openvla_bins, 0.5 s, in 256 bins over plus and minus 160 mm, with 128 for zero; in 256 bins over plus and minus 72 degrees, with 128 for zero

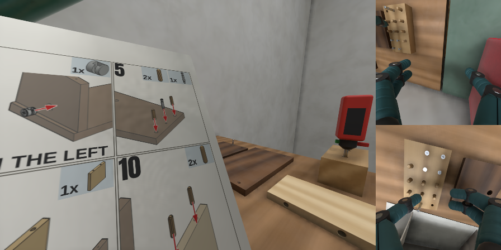R -328 96 197, 1 99 14, 63 -12 76, 48, tips 0 -39 139, 12 27 131, -12 25 131. L -552 52 122, 27 91 32, -78 40 -49, 101, tips 0 59 145, 12 -58 147, -12 -58 147. Base. Camera 197, 0 -99 -14

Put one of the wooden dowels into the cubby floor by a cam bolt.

128 129 128 128 128 128 49 128 138 124 128 123 128 128 126 128 128 128 128 128 128 128 203 128 128 128 128 128 128 128 128 128 128 128 128
